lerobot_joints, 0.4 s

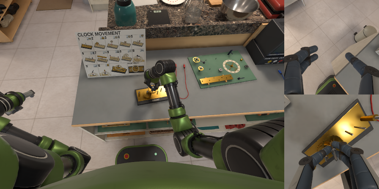R joints -11 6 106 26 -88 135, 510 -97 78, -3 -8 -100, -49 -87 9, 0, tips 0 -8 146, 12 9 147, -12 7 147. L joints 59 3 132 49 -106 91, 389 536 235, 39 38 -84, 70 -71 0, 67, tips 0 43 145, 12 -41 147, -12 -41 147. Torso joints 637. Base. Camera 95 -3 823, 44 -3 -90, -7 -100 0
{"right_j1.pos": -11.2, "right_j2.pos": 6.3, "right_j3.pos": 106.3, "right_j4.pos": 25.5, "right_j5.pos": -87.8, "right_j6.pos": 135.4, "right_grip.pos": 0, "right_thumb_x.pos": 0.0, "right_thumb_y.pos": -8.1, "right_thumb_z.pos": 145.6, "right_index_x.pos": 11.5, "right_index_y.pos": 8.9, "right_index_z.pos": 147.5, "right_middle_x.pos": -11.5, "right_middle_y.pos": 6.6, "right_middle_z.pos": 146.5, "left_j1.pos": 58.7, "left_j2.pos": 3.2, "left_j3.pos": 131.9, "left_j4.pos": 49.1, "left_j5.pos": -106.1, "left_j6.pos": 90.8, "left_grip.pos": 53, "left_thumb_x.pos": 0.0, "left_thumb_y.pos": 42.6, "left_thumb_z.pos": 145.1, "left_index_x.pos": 11.5, "left_index_y.pos": -41.4, "left_index_z.pos": 146.5, "left_middle_x.pos": -11.5, "left_middle_y.pos": -41.1, "left_middle_z.pos": 146.7, "t1.pos": 637.5, "forward.pos": 0.0, "left.pos": 0.0, "turn_left.pos": 0.0}

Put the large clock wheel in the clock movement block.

{"right_j1.pos": -11.1, "right_j2.pos": 5.4, "right_j3.pos": 104.0, "right_j4.pos": 25.7, "right_j5.pos": -84.7, "right_j6.pos": 133.8, "right_grip.pos": 0, "right_thumb_x.pos": 0.0, "right_thumb_y.pos": -4.8, "right_thumb_z.pos": 144.2, "right_index_x.pos": 11.5, "right_index_y.pos": 4.6, "right_index_z.pos": 146.0, "right_middle_x.pos": -11.5, "right_middle_y.pos": 4.0, "right_middle_z.pos": 145.6, "left_j1.pos": 58.7, "left_j2.pos": 3.2, "left_j3.pos": 131.9, "left_j4.pos": 49.1, "left_j5.pos": -106.1, "left_j6.pos": 90.8, "left_grip.pos": 53, "left_thumb_x.pos": 0.0, "left_thumb_y.pos": 42.4, "left_thumb_z.pos": 145.1, "left_index_x.pos": 11.5, "left_index_y.pos": -41.0, "left_index_z.pos": 146.5, "left_middle_x.pos": -11.5, "left_middle_y.pos": -41.3, "left_middle_z.pos": 146.5, "t1.pos": 637.5, "forward.pos": 0.0, "left.pos": -0.1, "turn_left.pos": 0.0}
